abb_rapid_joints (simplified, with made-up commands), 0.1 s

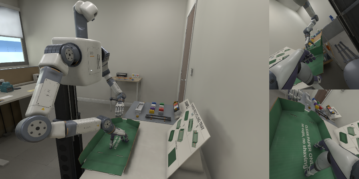R joints 4 41 -61 112 19 -39 6, 299 -73 15, 2 1 -100, 54 84 2, 92, tips 14 -5 125, 21 97 127, 3 107 125, -13 102 122, -28 102 104. L joints -39 55 -14 94 135 -54 -132, 182 265 33, 10 -48 -87, -16 86 -49, 60, tips 15 -9 124, 21 -84 125, 4 -84 125, -13 -84 122, -27 -87 109. Torso joints 864. Base. Camera 558 -808 588, -20 94 -26, 98 21 3
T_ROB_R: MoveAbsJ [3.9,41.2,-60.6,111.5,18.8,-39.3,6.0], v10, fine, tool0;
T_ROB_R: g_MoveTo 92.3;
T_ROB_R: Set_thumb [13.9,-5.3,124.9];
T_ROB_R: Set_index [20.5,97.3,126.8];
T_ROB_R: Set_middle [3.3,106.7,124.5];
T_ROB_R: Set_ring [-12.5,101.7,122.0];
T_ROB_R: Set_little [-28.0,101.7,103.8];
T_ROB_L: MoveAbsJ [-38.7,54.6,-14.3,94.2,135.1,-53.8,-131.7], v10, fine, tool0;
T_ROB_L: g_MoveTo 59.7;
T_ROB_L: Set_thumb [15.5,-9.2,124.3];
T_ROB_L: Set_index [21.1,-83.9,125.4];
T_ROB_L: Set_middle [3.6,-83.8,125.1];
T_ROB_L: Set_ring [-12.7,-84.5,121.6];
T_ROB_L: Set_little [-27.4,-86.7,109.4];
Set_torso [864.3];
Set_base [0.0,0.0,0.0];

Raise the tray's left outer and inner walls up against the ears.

T_ROB_R: MoveAbsJ [4.3,40.5,-61.2,109.7,19.4,-39.7,5.6], v80, fine, tool0;
T_ROB_R: g_MoveTo 77.3;
T_ROB_R: Set_thumb [15.1,8.4,127.9];
T_ROB_R: Set_index [20.6,93.4,127.7];
T_ROB_R: Set_middle [4.0,101.3,126.2];
T_ROB_R: Set_ring [-12.5,101.7,121.9];
T_ROB_R: Set_little [-27.9,101.8,103.8];
T_ROB_L: MoveAbsJ [-35.1,51.9,-17.2,90.8,132.9,-54.1,-131.8], v200, fine, tool0;
T_ROB_L: g_MoveTo 60.0;
T_ROB_L: Set_thumb [15.5,-8.9,124.3];
T_ROB_L: Set_index [21.1,-84.0,125.4];
T_ROB_L: Set_middle [3.6,-83.4,125.2];
T_ROB_L: Set_ring [-12.6,-84.0,121.6];
T_ROB_L: Set_little [-27.9,-86.0,109.5];
Set_torso [863.4];
Set_base [0.0,-0.1,0.0];
